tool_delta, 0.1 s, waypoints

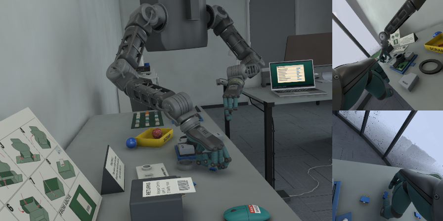R 112 386 899, 1 100 0, 78 -1 -62, 18, tips 17 24 106, 17 71 108, 6 43 75, -10 40 66. L 226 307 1220, -10 96 -27, 34 29 89, 9, tips 15 -30 124, 15 -64 125, 7 -44 74, -10 -41 66. Base. Camera 391, -2 21 98, 100 8 0

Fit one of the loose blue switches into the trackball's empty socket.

R501501503500500500499t500500500i500499499m500500500r500500499 L499500500500500500499t500499500i500500500m500501499r500500500 B500500500
